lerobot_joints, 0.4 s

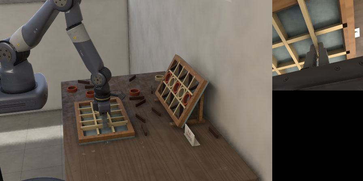R joints 30 56 98 0 26 -30, 413 -200 35, 0 0 -100, 0 -100 0, 7. Torso joints 588. Base. Camera 283 -1470 755, 19 89 -41, 98 -22 -2
{"j1.pos": 29.6, "j2.pos": 55.5, "j3.pos": 98.2, "j4.pos": 0.0, "j5.pos": 26.2, "j6.pos": -29.5, "grip.pos": 6, "t1.pos": 587.5, "forward.pos": 0.0, "left.pos": 0.0, "turn_left.pos": 0.0}

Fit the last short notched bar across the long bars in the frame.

{"j1.pos": 29.6, "j2.pos": 56.7, "j3.pos": 98.0, "j4.pos": -0.1, "j5.pos": 25.2, "j6.pos": -30.6, "grip.pos": 0, "t1.pos": 587.0, "forward.pos": 0.0, "left.pos": -0.1, "turn_left.pos": 0.0}
